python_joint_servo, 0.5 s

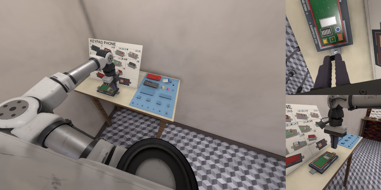R joints -90 102 91 100 78 86 -95, 638 329 59, 0 0 -100, 100 -8 0, 8. Torso joints 566. Camera 244 21 530, 62 17 -77, 27 -96 0
arm.servo_j([-1.569, 1.775, 1.596, 1.737, 1.370, 1.508, -1.652])
arm.gripper.move(0.008)
torso.move(0.566)

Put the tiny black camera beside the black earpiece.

arm.servo_j([-1.552, 1.742, 1.637, 1.662, 1.409, 1.483, -1.591])
